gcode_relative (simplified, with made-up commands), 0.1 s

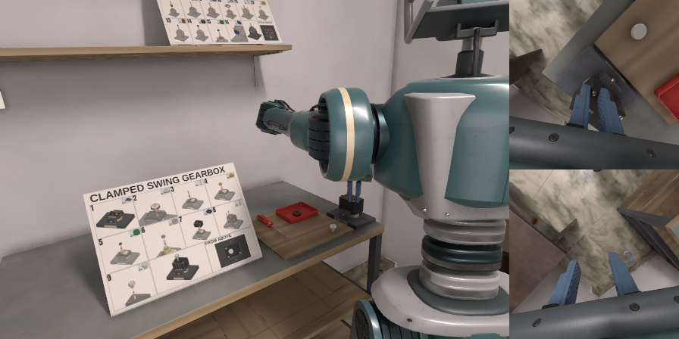R 390 -228 179, -1 0 -100, -2 100 0, 40. L 439 75 97, 0 0 -100, 40 92 0, 13. Base. Camera -549 346 530, 95 6 -30, 5 -100 -6

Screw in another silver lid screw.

T2 G91 G1 X1.0 Y1.0 Z9.0 A0.0 B0.0 C2.0 S12.5
